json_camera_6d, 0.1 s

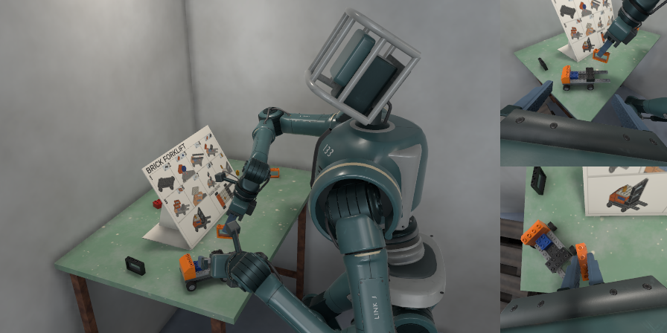R -67 179 1235, -40 80 45, 16 -42 89, 15. L -58 227 1002, -29 11 95, 96 6 28, 110. Base. Camera 802, -3 -90 -43
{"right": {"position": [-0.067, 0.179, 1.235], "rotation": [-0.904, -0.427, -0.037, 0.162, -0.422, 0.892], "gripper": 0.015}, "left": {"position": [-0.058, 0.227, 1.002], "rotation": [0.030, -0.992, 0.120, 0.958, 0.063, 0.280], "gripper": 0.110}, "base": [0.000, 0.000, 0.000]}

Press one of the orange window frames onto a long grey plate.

{"right": {"position": [-0.085, 0.189, 1.202], "rotation": [-0.916, -0.358, -0.180, -0.012, -0.424, 0.906], "gripper": 0.000}, "left": {"position": [-0.058, 0.227, 1.002], "rotation": [0.030, -0.992, 0.119, 0.958, 0.062, 0.280], "gripper": 0.110}, "base": [0.000, 0.000, 0.000]}
